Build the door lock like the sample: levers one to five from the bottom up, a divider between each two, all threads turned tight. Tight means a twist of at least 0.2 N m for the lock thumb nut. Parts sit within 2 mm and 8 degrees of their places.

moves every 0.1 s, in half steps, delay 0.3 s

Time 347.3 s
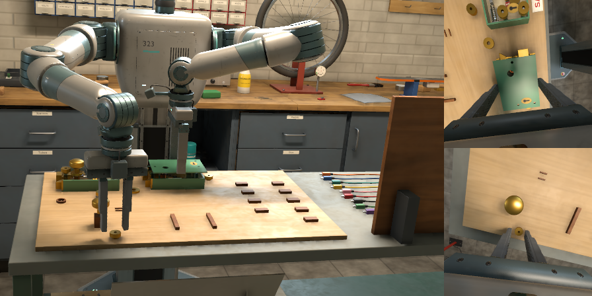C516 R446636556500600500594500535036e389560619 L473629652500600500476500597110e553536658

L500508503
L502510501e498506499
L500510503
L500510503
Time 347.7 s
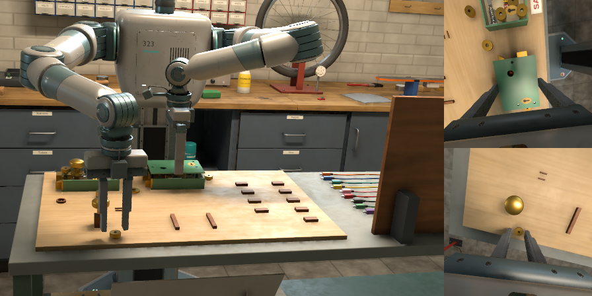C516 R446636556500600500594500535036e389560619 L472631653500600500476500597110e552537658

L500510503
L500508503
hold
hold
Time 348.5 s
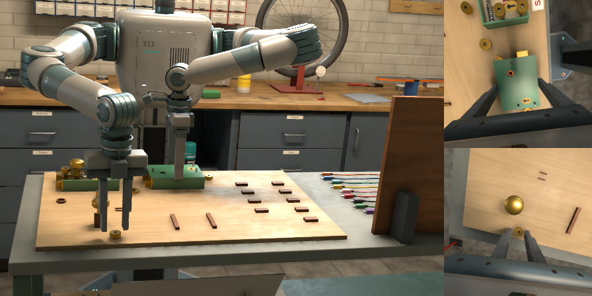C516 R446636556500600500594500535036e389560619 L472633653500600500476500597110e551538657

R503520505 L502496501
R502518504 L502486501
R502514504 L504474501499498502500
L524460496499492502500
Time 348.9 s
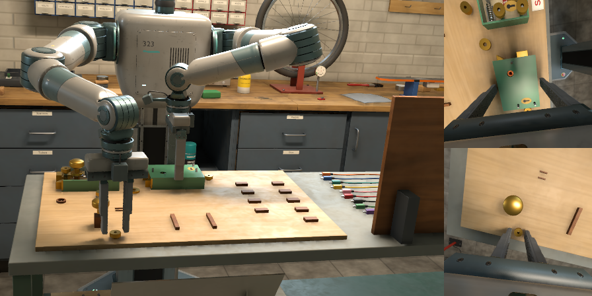C516 R447639556500600500594500535036e389561619 L472634653500600500476500597120e551538657

R500502503500500500477 L549452491500486500500
L588454481500478500500
R500496503 L614464474500470500460e600478561
L633478469500466500460
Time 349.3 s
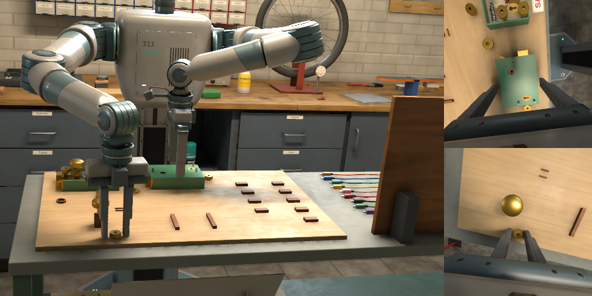C516 R447641556500600500594500535025e390562619 L475629652500600500473500596118e555535660

L636488469500464500460
R500496503 L626496471500468500460
R500494503 L611504474500472500470
R500484503 L590510478500478500500
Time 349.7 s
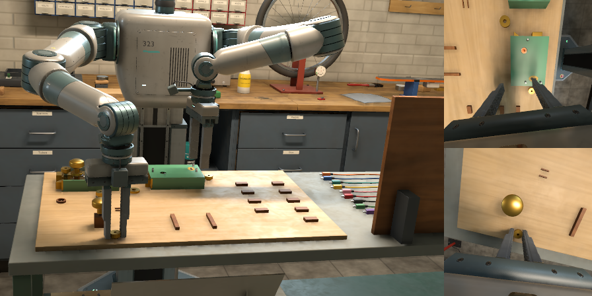C516 R447641556500600500594500535023e390562619 L494624647499600500457500590066e572532670

R501468506500498500500 L571514483500484497500
R502440517500490500500 L547516489500490497500e522510518
R503414534500480500500 L527516496500494497500
R507398568500468500500
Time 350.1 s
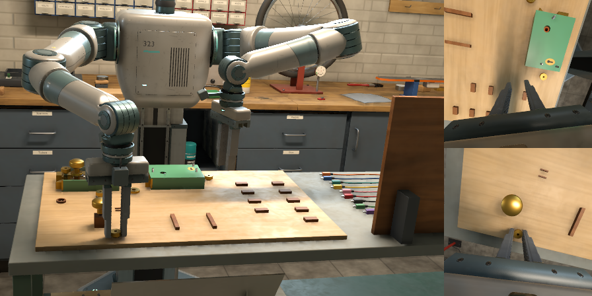C516 R447639556500600500594500535023e389561619 L510625643499600500445499583036e584535679

R512400603500458500500 L502504501
R516418632500450500500
R521438651503444500500
R522456663503440500500
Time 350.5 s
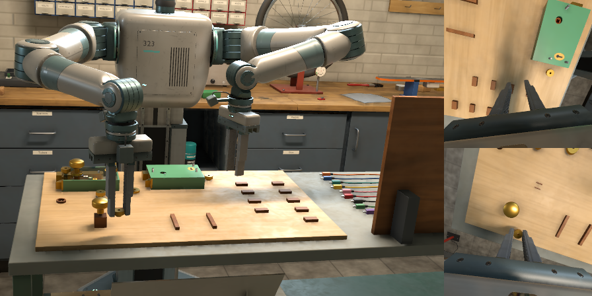C516 R448625564500600499588501548023e382553620 L513628642500600500443500582036e585535681

R523470665503438500500
R523480668503436500500
R522490670504436501500e486490504
R523494671504436501500e500496500
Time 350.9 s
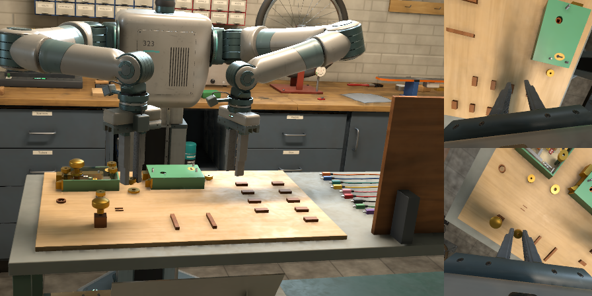C516 R452616592500600498565501576023e372549621 L513628642500600500443500582036e585535680

R525498669502438501500e513498497
R523502668502440501500e522500495
R524510664502444501500e535504492
R521520651503452500500e540512492
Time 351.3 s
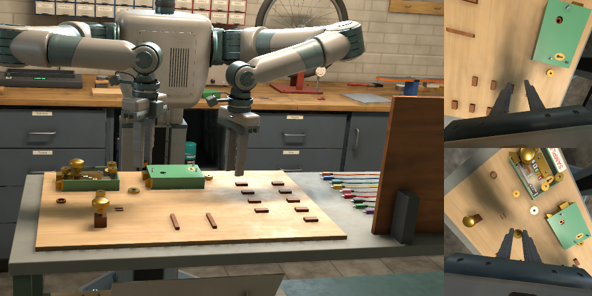C516 R455615615500600499539501592023e370547622 L513628642500600500443500582036e585535680

R519532632503460500500
R514544599503470500500
R510552567503478500500
R505546538503486500500
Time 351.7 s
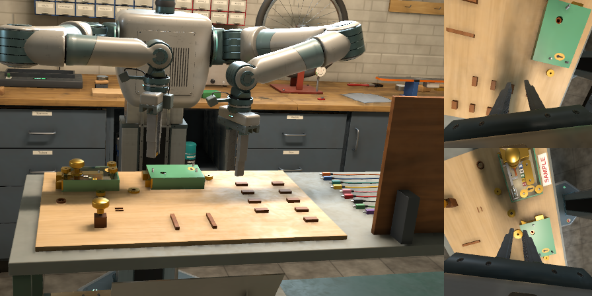C516 R459618639500600499512501599023e376548621 L513628642500600500443500582036e585535680

R500536518
R498520509
hold
R499502502
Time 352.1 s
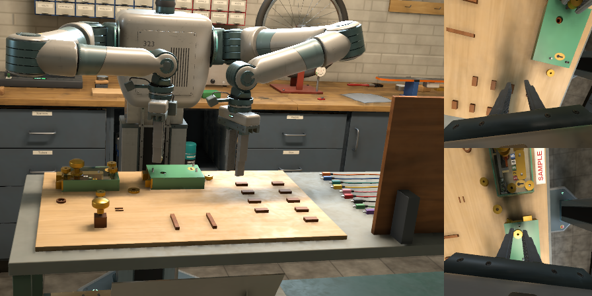C516 R460626647500600500502500600023e380554620 L513628642500600500443500582036e585535680

hold
hold
hold
hold
hold
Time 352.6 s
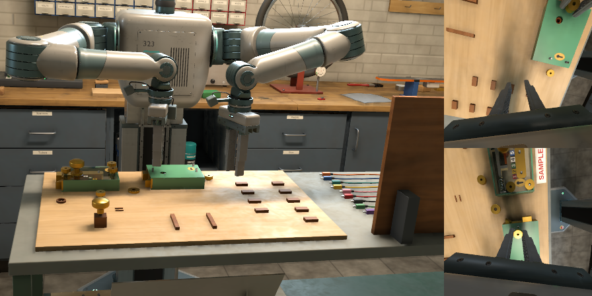C516 R460627647500600500502500600023e380555620 L513628642500600500443500582036e585535680

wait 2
R497498503 L497498500
R493500502
R490502502
R486502501499500502500
R486502501
R486502501
R487504503
R492508504
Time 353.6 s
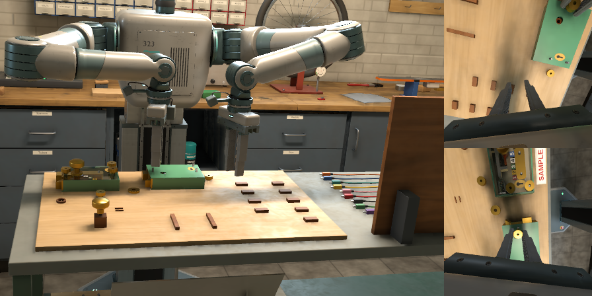C516 R458628647500600500502500600023e378555620 L513628642500600500443500582036e585535680

R495512503
R499514502
R499514502
R500512503
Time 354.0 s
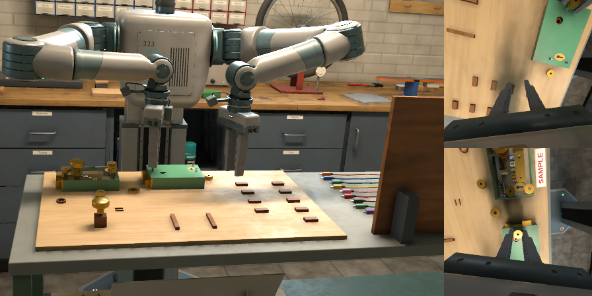C516 R457629647499600500502500600023e377556620 L513628642500600500443500582036e585535680

R500510503
hold
hold
L500500503
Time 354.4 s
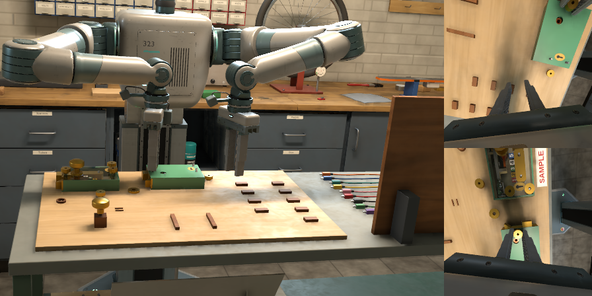C516 R457631647499600500502500600023e377557620 L513628642500600500443500582036e585535680

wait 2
R500502503501522498500
R500502503500548497500
R500502503500586497500e496508502
R500502503498614499500
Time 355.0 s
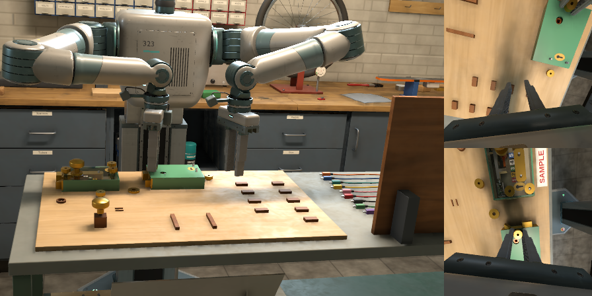C516 R457631647499600500502500600023e377557620 L513628642500600500443500582036e585536680

R500500503500634500500
R499500502500642500500e497512500
R499500502500644500500
R499500502500646500500
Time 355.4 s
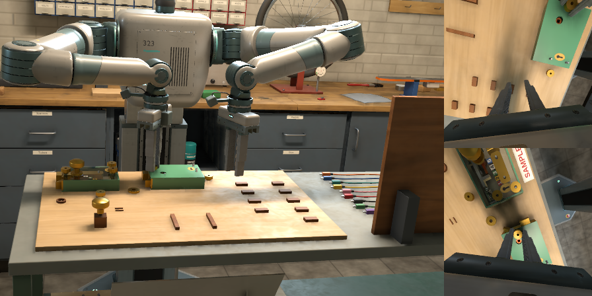C516 R457631647500600500546500589023e377558621 L513628642500600500443500582036e585535680

R499500502500646500500
R499500502498646499500e497508500
R499500502498646499500
R499500502498646499500
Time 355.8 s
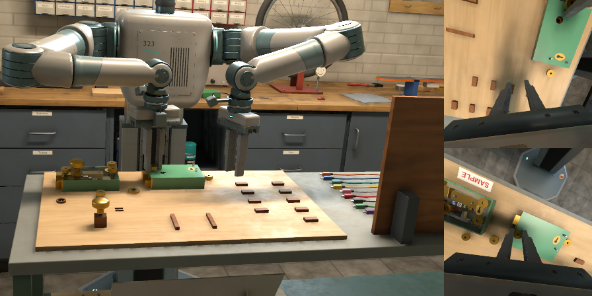C516 R457631648500600500595500530022e377560621 L513628642500600500443500582036e585536680

R499500502500646500500
R499500502500644500500
R499500502500644500500
R497500500498644499500e496512502
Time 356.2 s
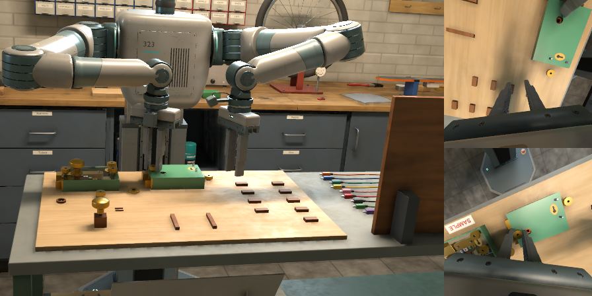C516 R457631648500600500588500452022e377562621 L513628642500600500443500582036e585536680

R497500500498646499500
R496500502498646499500
R496500502500646500500
R496500502500644500500e499510502
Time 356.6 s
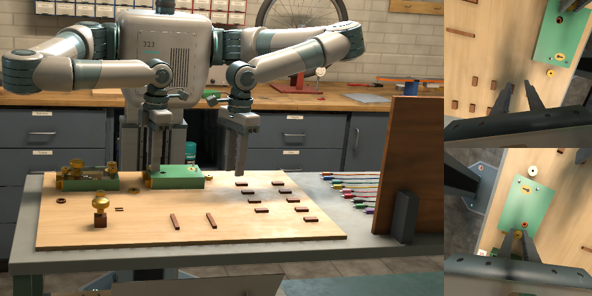C516 R457631647500600500527500404022e377564621 L513628642500600500443500582036e585536680

R497500503500644500500
R497500503500644500500
R497500503500646500500
R497500503500646500500
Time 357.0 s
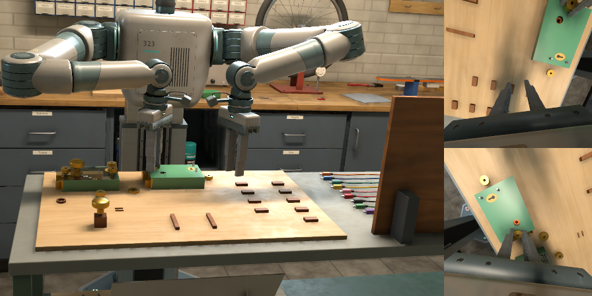C516 R457631647500600500450500414022e376566621 L513628642500600500443500582036e585536680

R497500503500646500500
R497500503500644500500e500516503
R497500503500644500500
R497500503500640500500
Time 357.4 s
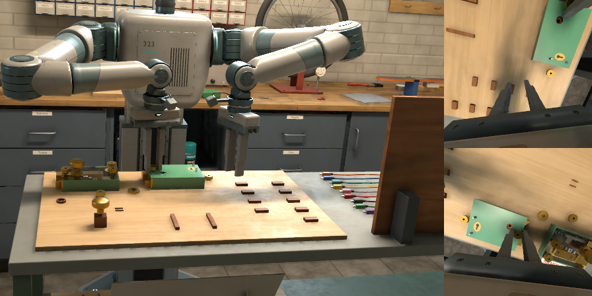C516 R457631647500600500403500476022e376568621 L513628642500600500443500582036e585536680

R497500503500624500500
R497500503500598500500
R497500503500562500500e502504501
hold
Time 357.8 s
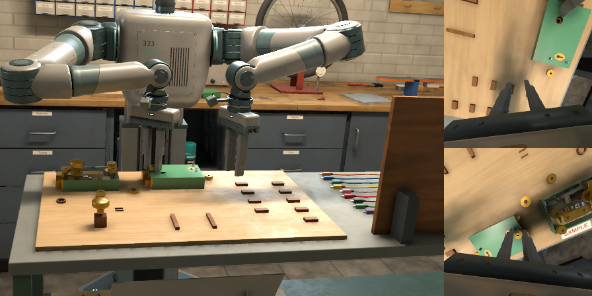C516 R457631647500600500415501552022e376571622 L513628642500600500443500582036e585535680

hold
hold
hold
hold
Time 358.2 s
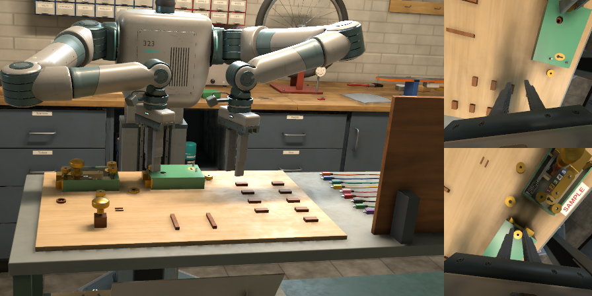C516 R457631647500600499437501578022e376571622 L513628642500600500443500582036e585535680

R500500503502478501510
R500500503502452501509
R500500503502414501500
R499498502500386500500
R499498502500366500500e497484497
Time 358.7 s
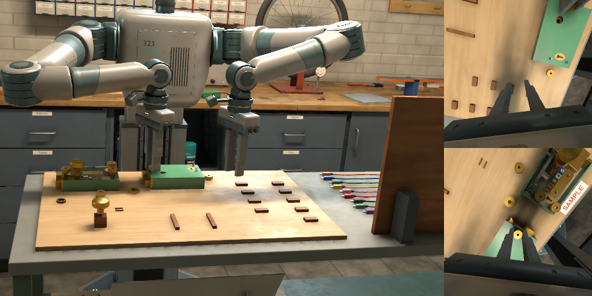C516 R457631647500600500434500575032e377571622 L513628642500600500443500582036e585535680

R499498502500358500500
R499498502500354500500
R499498502500354500500
R499498502500354500500
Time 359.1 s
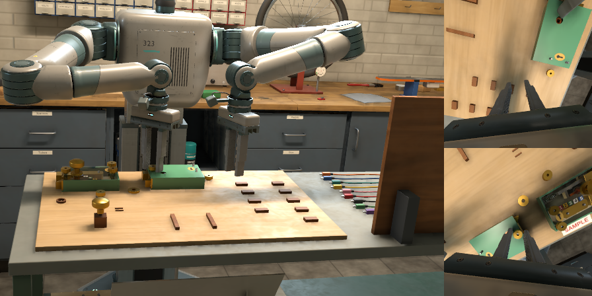C516 R457631647500600500401500514031e377569621 L513628642500600500443500582036e585536680

R499498502500354500500e498486499
R500498503500352500500
R500498503500352500500
R500498503500352500500e498488499
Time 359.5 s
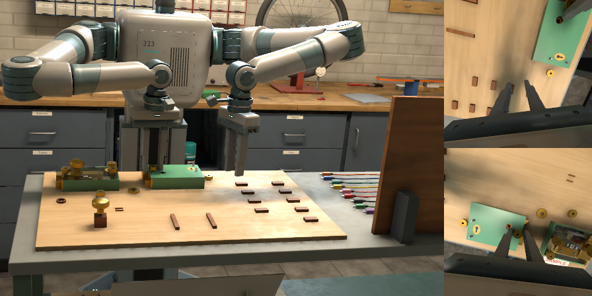C516 R457631647499600500416499446031e377567621 L513628642500600500443500582036e585536680

R499498502500354500500
R499498502500354500500
R499498502500354500500e496486499
R499500502502354501500
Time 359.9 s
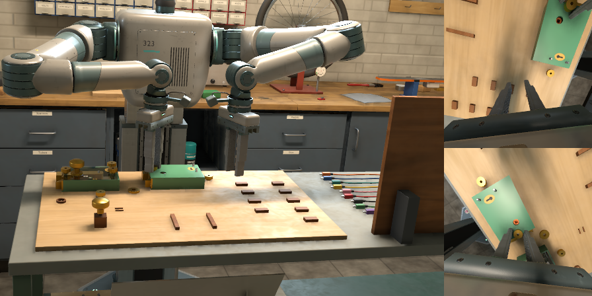C516 R457631647500600499481499402031e377565621 L513628642500600500443500582036e585535680

R499500502502354501500
R500498503502354501500
R500498503500352500500e498488499
R499498502500352500500
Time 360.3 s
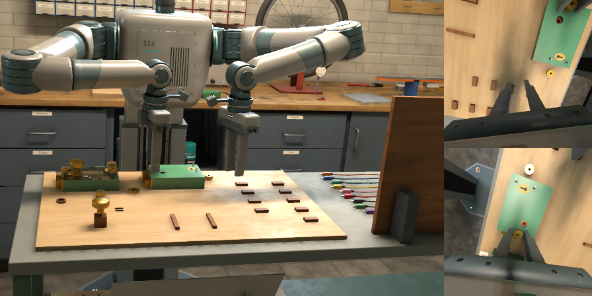C516 R457632647500600500558500418031e377563621 L513628642500600500443500582036e585535680

R499498502500352500500
R497498503500354500500
R499498502500354500500e500490500
R499498502500354500500
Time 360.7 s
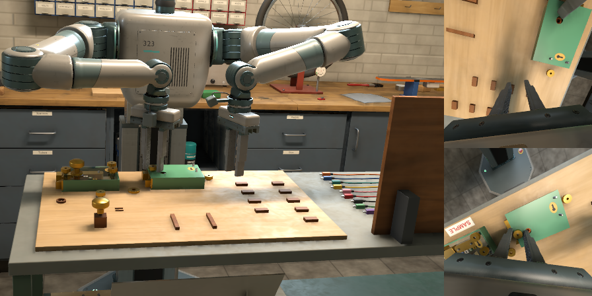C516 R457631647500600500599500486031e377561621 L513628642500600500443500582036e585536680

R499498502500354500500
R499498502500354500500e500488500
R499498502500358500500
R499498502500376500500
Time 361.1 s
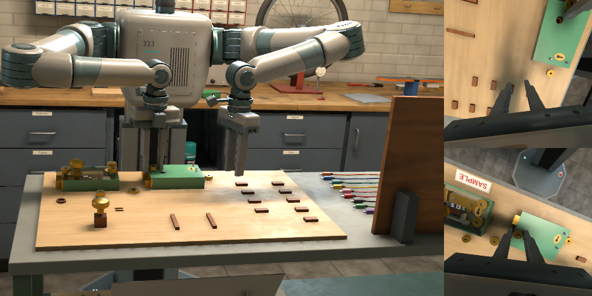C516 R457631647500600500572500570031e377559621 L513628642500600500443500582036e585536680

R499500502500404500482
R499500502500460500500
R499498502500516500500
R499498502499572502500e506502499
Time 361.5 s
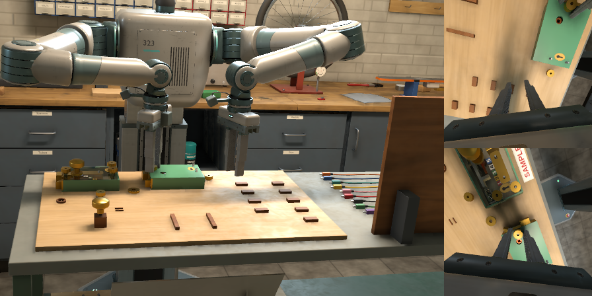C516 R457631647500600500515500599031e377557621 L513628642500600500443500582036e585535680

R499498502499610502500
R499498502500634500500
R499498502498644499500
R499500502498646499500
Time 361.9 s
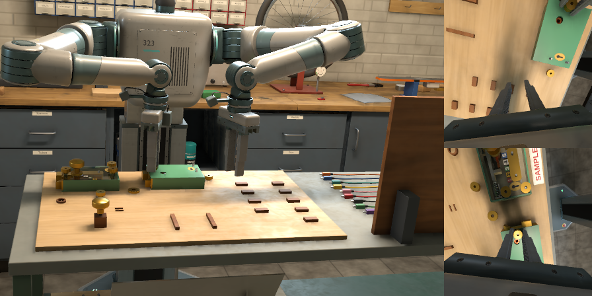C516 R457631647500600500523500597023e377558621 L513628642500600500443500582036e585536680

R499500502498648499500e499512502
R499500502500648500500
R499500502500648500500
R499500502500648500500e497510500
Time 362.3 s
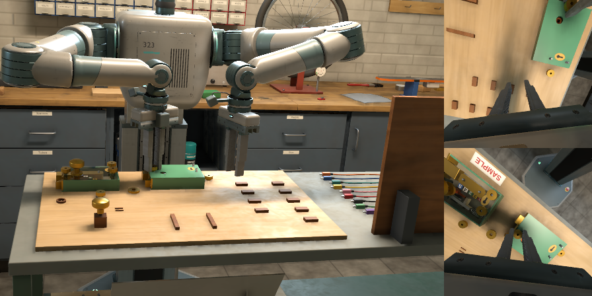C516 R457631648500600500585500553023e377560621 L513628642500600500443500582036e585536680

R499500502500648500500
R499500502500648500500
R499500502500646500500
R499500502500646500500
